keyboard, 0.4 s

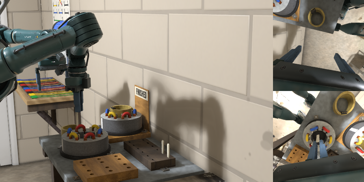R -216 356 1447, 0 100 -1, 30 1 96, 9. L -357 320 1705, 1 100 1, -92 2 -40, 110. Base. Camera 1367, 0 20 98, 100 2 0

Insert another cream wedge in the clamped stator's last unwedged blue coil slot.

R> a14 f2 w4 e3 x9
